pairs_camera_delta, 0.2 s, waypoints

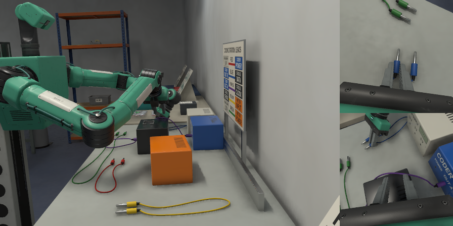R -47 -11 1464, 15 64 76, 98 -1 -19, 29. L -99 84 1728, -56 83 -3, -29 -16 94, 12. Base. Camera 1210, -4 -98 -18

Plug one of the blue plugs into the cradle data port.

R: position x=+0 y=+0 z=+0 | L: position x=-1 y=-5 z=-2 rotation rx=-0.1 ry=+0.0 rz=+0.0 grip=-12 | base forward=+0 left=+0 turn_left=+0.0
